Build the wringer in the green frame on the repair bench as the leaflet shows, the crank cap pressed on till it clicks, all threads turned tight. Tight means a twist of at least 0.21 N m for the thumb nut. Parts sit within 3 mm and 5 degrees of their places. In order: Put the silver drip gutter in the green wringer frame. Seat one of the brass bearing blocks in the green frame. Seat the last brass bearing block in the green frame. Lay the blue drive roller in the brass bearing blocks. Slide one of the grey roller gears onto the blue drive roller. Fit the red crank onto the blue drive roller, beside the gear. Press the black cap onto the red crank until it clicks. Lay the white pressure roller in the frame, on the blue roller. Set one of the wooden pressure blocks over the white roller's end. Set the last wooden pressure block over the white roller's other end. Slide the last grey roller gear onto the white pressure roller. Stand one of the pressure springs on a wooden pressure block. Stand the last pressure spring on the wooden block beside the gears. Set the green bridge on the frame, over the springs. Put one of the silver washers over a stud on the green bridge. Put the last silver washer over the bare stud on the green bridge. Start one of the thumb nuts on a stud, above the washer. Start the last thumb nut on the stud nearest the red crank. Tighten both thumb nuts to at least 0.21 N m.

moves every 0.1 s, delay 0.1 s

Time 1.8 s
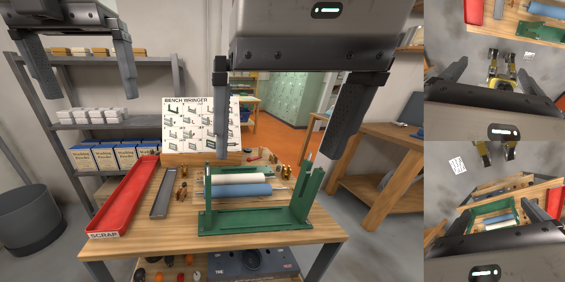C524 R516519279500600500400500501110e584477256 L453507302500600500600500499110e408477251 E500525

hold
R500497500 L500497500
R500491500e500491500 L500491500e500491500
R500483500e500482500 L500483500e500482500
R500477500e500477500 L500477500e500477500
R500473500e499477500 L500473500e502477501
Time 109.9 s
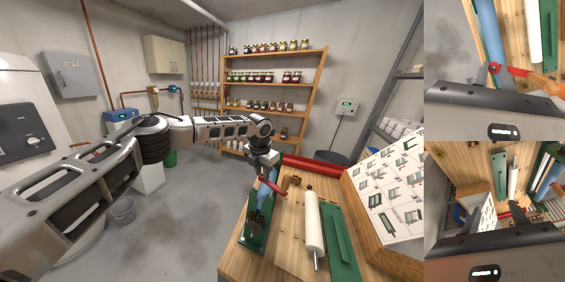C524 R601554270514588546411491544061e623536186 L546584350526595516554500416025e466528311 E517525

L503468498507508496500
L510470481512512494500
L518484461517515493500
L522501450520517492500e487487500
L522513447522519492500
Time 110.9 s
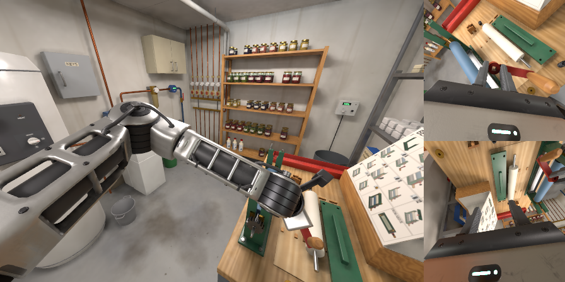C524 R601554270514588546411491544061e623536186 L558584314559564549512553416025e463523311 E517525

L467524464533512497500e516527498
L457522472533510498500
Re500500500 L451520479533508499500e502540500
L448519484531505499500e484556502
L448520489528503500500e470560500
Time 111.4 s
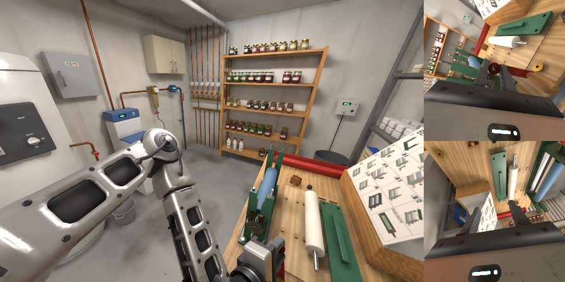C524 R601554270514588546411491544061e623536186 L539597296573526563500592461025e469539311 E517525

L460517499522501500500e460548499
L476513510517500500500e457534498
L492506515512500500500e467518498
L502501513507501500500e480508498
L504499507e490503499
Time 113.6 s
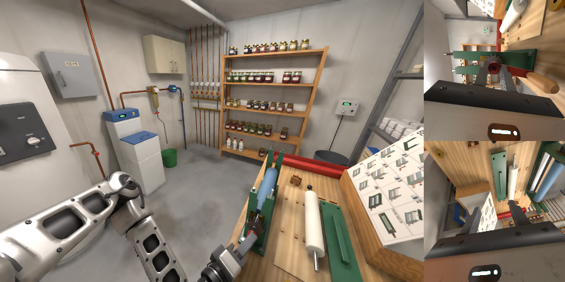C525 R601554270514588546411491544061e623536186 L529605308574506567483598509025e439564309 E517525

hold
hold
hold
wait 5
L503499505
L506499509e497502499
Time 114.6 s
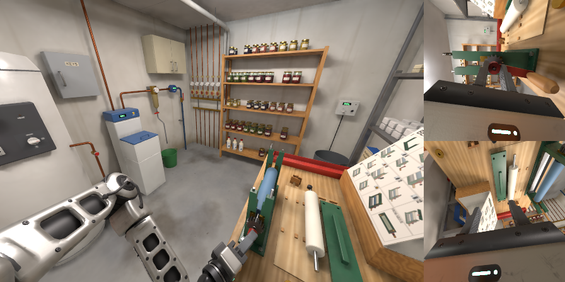C524 R601554270514588546411491544061e623536186 L529605310574506567483598510025e439564310 E517525

L506499510e495504498
L504499507e495504498
L503499504e497502499
hold
L502499504
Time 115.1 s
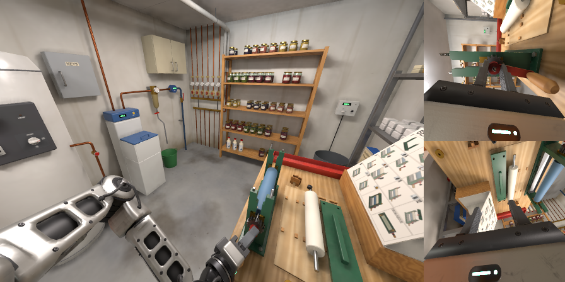C524 R602554270514588546411491544061e623536186 L531605312574506567483598510025e437566309 E517525

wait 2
L501499502
L500499500
L500499499
hold
L500499499499500497500
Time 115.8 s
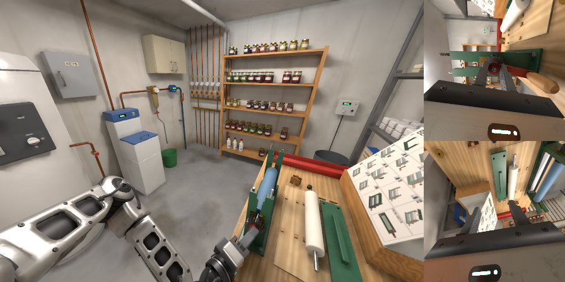C525 R601554270514588546411491544061e623536186 L531605312574506567483598510025e437566308 E517525

L500499499497500494500
L500499499496500492500
L500499499495500492500
L500499499495501492500
L500499499496501491500
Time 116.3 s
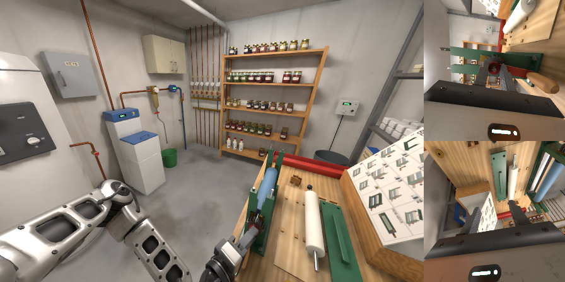C525 R601554270514588546411491544061e623536186 L531605312574502567493600504025e436568307 E517525

L500499499496500491500
L500499499496500492500
L500499499496500494500e501501500
hold
L500499499502500503500
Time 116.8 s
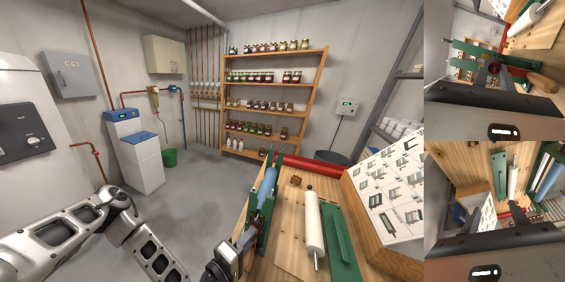C525 R601554270514588546411491544061e623536186 L531605312574497567508600495025e435570306 E517525

L500499499505500508500
L500499499504500506500
hold
hold
L500500500500500500513
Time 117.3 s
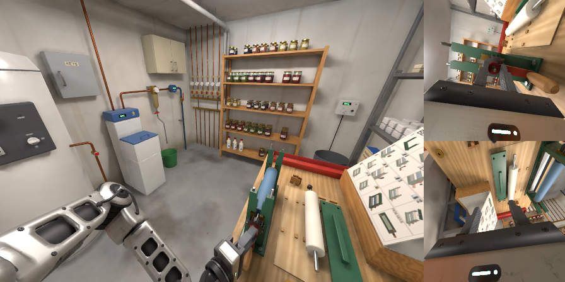C525 R601554270514588546411491544061e623536186 L531605312574500567501600500025e435569307 E517525

hold
hold
hold
L498500499
L492500493
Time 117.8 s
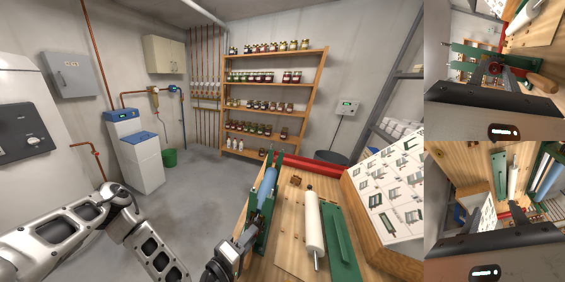C525 R601554270514588546411491544061e623536186 L531605312574500567501600500038e435569307 E517525

L483500486500500501500
L470497480497499504500e470503491
L460492482494497507500
L464483505491496510500
L474475531489496511500
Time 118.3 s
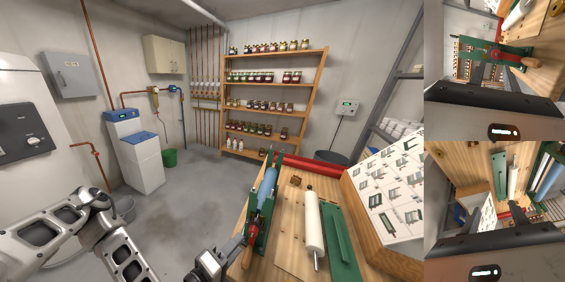C524 R602554270514588546411491544061e623536186 L516603305572510568493599493038e424569304 E517525

L481474548490496511500
L483477553491496511500e474447500
L477479551490496511500e474449493
L468479547490495511500e468453485
Re500499499 L457478539490495511500e465458475
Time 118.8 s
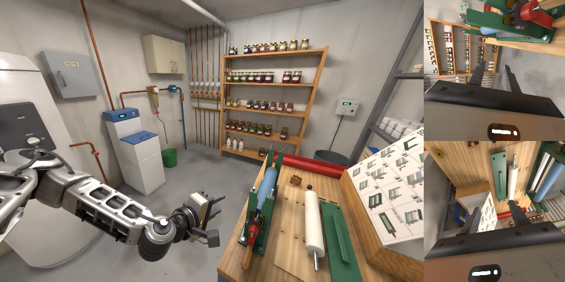C525 R601554270514588546411491544061e623536186 L502589332561539569472592472038e403539301 E517525

L450478531490495511500e462466467
L446477520489495511500e463477461
L444476511488495512500e467486459
L444475501488495513500e469501459
L444475492488495513500e474512461
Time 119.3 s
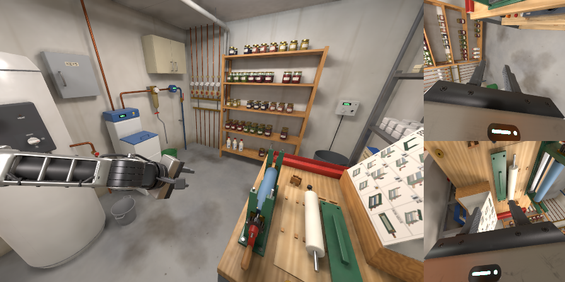C524 R601554270514588546411491544061e623536186 L474576342543563564458577453038e384529281 E517525

L445475482488495513500
L449474474488495513500
L455474466488496513500
L460474462489496512500
L468477464492496510500
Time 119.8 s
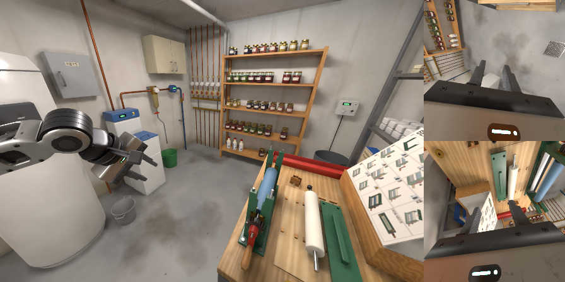C524 R601554270514588546411491544061e623536186 L451562330526581553448558437038e376535267 E517525

L474481469493497508500
L481486481495498506500
L486490492496498505500
L492496498
L497499500
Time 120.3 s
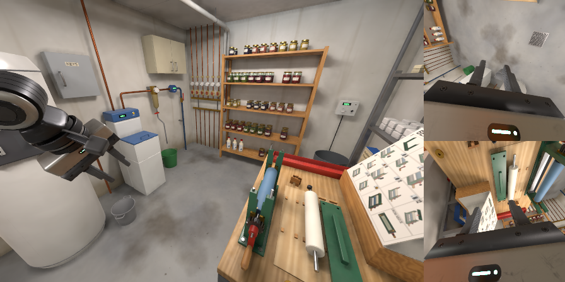C525 R601554270514588546411491544061e623536186 L440554319515587546445546430038e375538263 E517525

hold
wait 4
L500501501
hold
hold
hold
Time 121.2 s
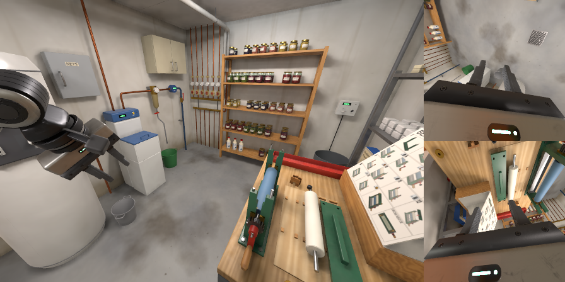C524 R601554270514588546411491544061e623536186 L439554319514588546445546430038e375538263 E517525

B500500501
B500500506
B500500514
B500500522
L499500500 B500500529
B500500536
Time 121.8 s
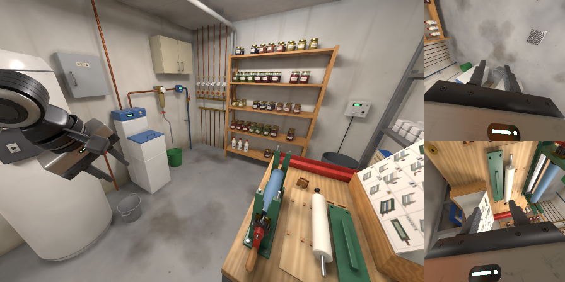C524 R601554270514588546411491544061e623536184 L439554319514588546445546430038e375538264 E517525

L499500500 B500500543
R499500501 B500500549
B500500555
B500500560
L499500499 B500500565
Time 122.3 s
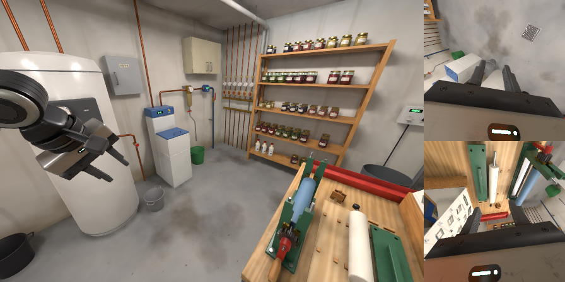C525 R601554270514588546411491544061e623536186 L439554319514588546445546430038e375538263 E517525

B500500570
B500500575
B500500578
B500500580
B500500582
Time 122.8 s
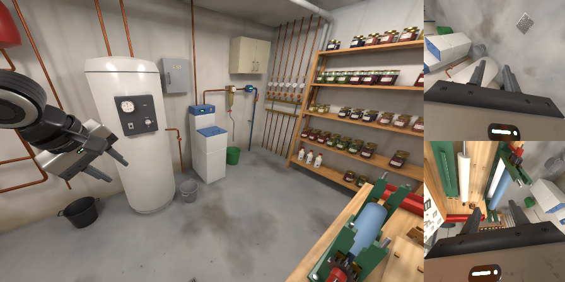C525 R601554270514588546411491544061e623536186 L439554319514588546445546430038e375538263 E517525

B500500584
B500500585
R500500501 B500500585
B500500584
R500500500 B500500583
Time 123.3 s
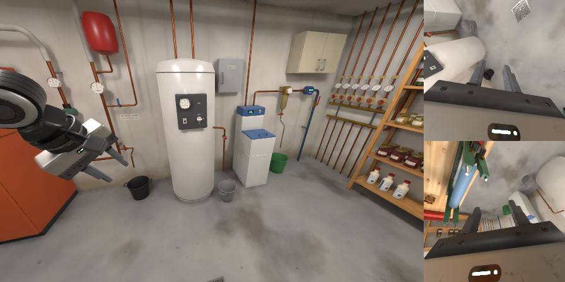C525 R601554270514588546411491544061e623536186 L439554319514588546445546430038e375538263 E517525

B500500581
B500500579
B500500576
B500500572
B500500567
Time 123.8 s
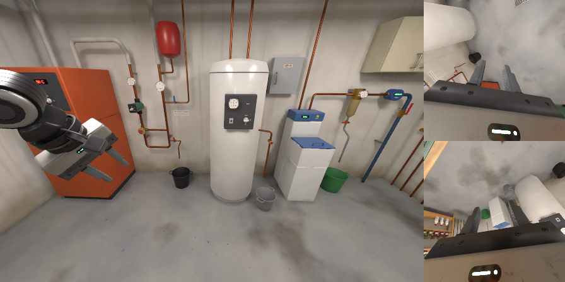C525 R601554270514588546411491544061e623536186 L439554319514588546445546430038e375538263 E517525

B500500563
B500500558
R500500499 B500500552
L501500500 B500500545
B500500538
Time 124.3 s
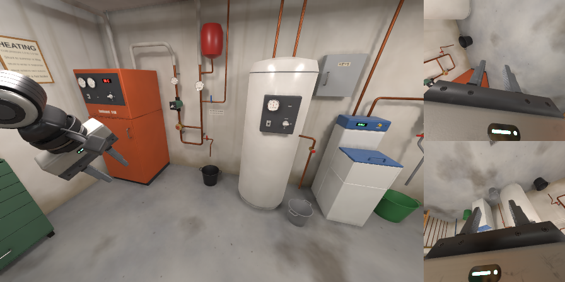C525 R601554270514588546411491544061e623536186 L439554319514588546445546430038e375538263 E517525

B500500532
L500500501 B500500525
B500500517
R501500499 L501500501 B500500510
B503500504
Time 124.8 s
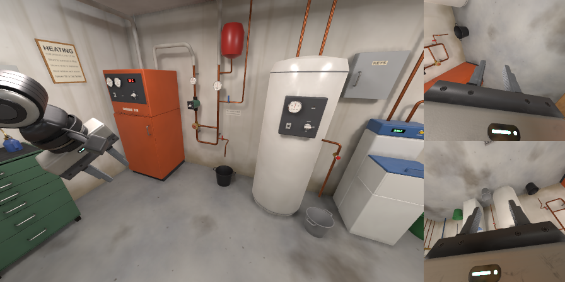C525 R601554270514588546411491544061e623536186 L439554319514588546445546430038e375538263 E517525

B513500500
B528500499
B543500499
B551500500
B553500500
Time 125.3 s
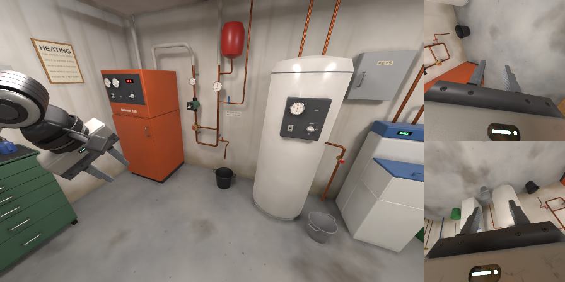C525 R601554270514588546411491544061e623536185 L439554319514588546445546430038e375538263 E517525

L500500499 B547500500
B534500499
B518500499
B505500498
B501500495
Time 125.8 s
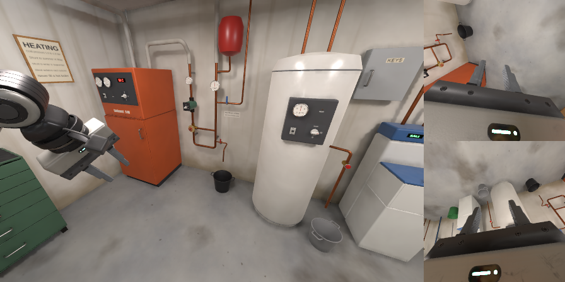C525 R601554270514588546411491544061e623536185 L439554319514588546445545430038e375538263 E517525

B504500490
B509500484
B513500478
L501500501 B517499472
B520499467
